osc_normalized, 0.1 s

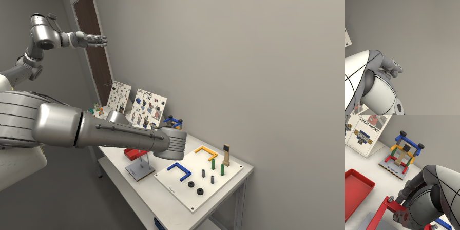R 543 -46 149, 4 8 -100, 97 -22 2, 12, tips 16 36 134, 24 65 136, 6 64 135, -11 46 60. L 582 133 694, 66 -75 -11, -74 -67 12, 104, tips 9 10 133, 25 -112 135, 7 -113 135, -11 -113 131. Base. Camera 8 -705 684, 72 55 -42, 57 -81 -9

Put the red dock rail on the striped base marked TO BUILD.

[-0.001, 0.000, -0.086, 0.000, 0.000, 0.000, 1.00, 0.000, 0.000, 0.000, 0.000, 0.000, 0.000, 0.000, 0.000, 0.000, 0.000, 0.000, 0.000, 0.000, 0.000, 0.000, 0.000, 0.000, 0.000, -1.00, 0.000, 0.000, 0.000, 0.000, 0.000, 0.000, 0.000, 0.000, 0.000, 0.000, 0.000, 0.000, 0.000, 0.000, 0.000]
